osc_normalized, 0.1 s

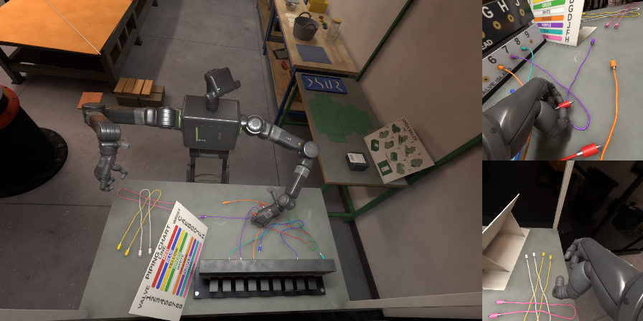R 369 -365 1169, 17 31 -94, 87 -50 -1, 25, tips 16 19 106, 16 74 108, 6 44 74, -10 40 66, -21 39 60. L 375 281 862, -26 -25 -93, -70 71 0, 2, tips 18 -34 105, 18 -58 107, 7 -44 67, -10 -41 60, -21 -39 54. Base. Camera 821 5 2057, -56 14 -81, 3 99 15

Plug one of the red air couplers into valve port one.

[0.000, 0.000, 0.000, 0.000, 0.000, 0.000, 0.48, 0.000, 0.000, 0.000, 0.000, 0.000, 0.000, 0.000, 0.000, 0.000, 0.000, 0.000, 0.000, 0.000, 0.000, 0.000, 0.000, 0.001, 0.030, 0.000, 0.000, 0.000, 1.00, 0.000, 0.000, 0.000, 0.000, 0.000, 0.000, 0.000, 0.000, -0.009, 0.000, 0.000, 0.000, -0.001, -0.004, -0.007, 0.000, 0.000, 0.000]
